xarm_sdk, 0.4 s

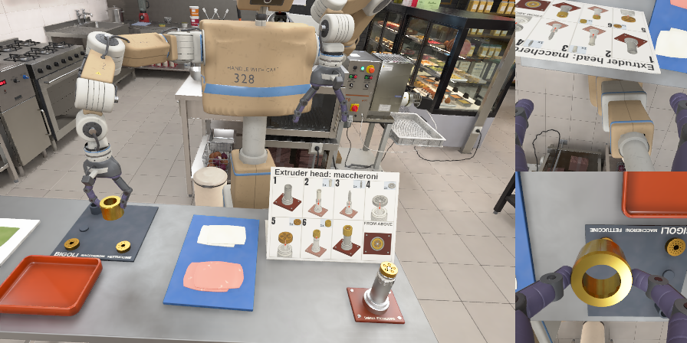R 450 -480 214, 1 0 -100, -22 -98 0, 50, tips 0 -33 146, 0 33 146. L 394 116 436, 0 0 -100, 0 -100 0, 126, tips 0 75 146, 0 -74 147. Base. Camera 1187 -223 766, -83 17 -53, 17 98 6
right.set_servo_cartesian([449.9, -479.6, 214.0, -179.9, -0.3, -12.5])
right.set_gripper_position(334)
right.move_thumb(0.0, -33.0, 145.8)
right.move_index(0.0, 33.1, 146.2)
left.set_servo_cartesian([393.9, 116.3, 436.0, -179.9, 0.1, 0.0])
left.set_gripper_position(850)
left.move_thumb(0.0, 74.6, 146.0)
left.move_index(0.0, -74.1, 146.5)
base.move(0.0, 0.0, 0.0)

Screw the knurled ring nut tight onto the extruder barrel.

right.set_servo_cartesian([450.2, -479.4, 214.7, -179.9, -0.4, -12.5])
right.set_gripper_position(236)
right.move_thumb(0.0, -12.5, 140.0)
right.move_index(0.0, 2.6, 136.8)
left.set_servo_cartesian([394.2, 116.5, 435.9, -179.9, 0.1, 0.0])
base.move(31.6, 44.8, 12.7)
